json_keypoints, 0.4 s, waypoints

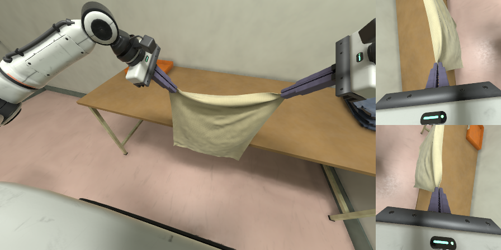R 539 -186 1127, 46 37 -81, 87 0 50, 2. L 539 186 1083, 46 -38 -80, -87 0 -50, 3. Base. Head 15 48. Camera 146 20 1344, 65 17 -74, 26 -97 0
{"right": {"points": [483.5, -230.1, 1223.7, 529.7, -186.3, 1121.4, 548.8, -186.3, 1132.4]}, "left": {"points": [483.9, 231.1, 1179.3, 529.4, 185.9, 1077.2, 549.4, 185.9, 1088.8]}, "base": [0.0, 0.0, 0.000], "head": [0.262, 0.836]}

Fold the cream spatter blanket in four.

{"right": {"points": [483.1, -230.2, 1223.8, 528.7, -186.4, 1121.1, 549.0, -186.5, 1132.8]}, "left": {"points": [483.7, 231.2, 1179.5, 530.6, 186.0, 1078.2, 548.0, 186.0, 1088.2]}, "base": [18.1, 0.0, -0.004], "head": [0.260, 0.836]}
